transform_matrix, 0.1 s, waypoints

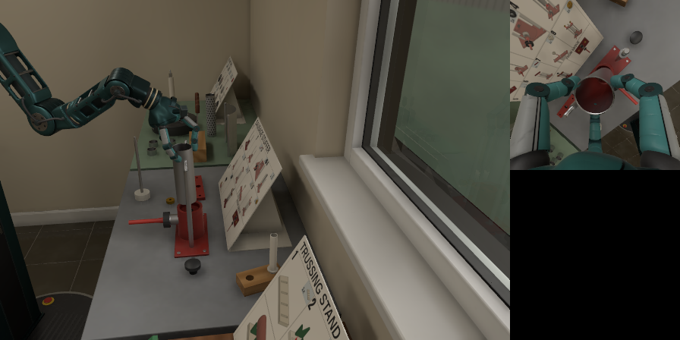R 635 -40 284, 34 -1 -94, -86 -40 -31, 54, tips 0 -34 152, 31 18 152, -31 18 152. Base. Camera 934 -1087 766, -8 89 -45, 100 9 1
matrix: 0.372 -0.863 0.342 0.635 -0.916 -0.401 -0.013 -0.040 0.148 -0.309 -0.940 0.284; gripper: 0.054; thumb: 0.000 -0.034 0.152; index: 0.031 0.018 0.152; middle: -0.031 0.018 0.152
base: 0.000 0.000 0.000

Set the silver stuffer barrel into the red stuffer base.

matrix: 0.377 -0.864 0.335 0.640 -0.915 -0.403 -0.009 -0.039 0.143 -0.303 -0.942 0.285; gripper: 0.040; thumb: 0.000 -0.019 0.147; index: 0.011 0.006 0.145; middle: -0.013 0.009 0.145
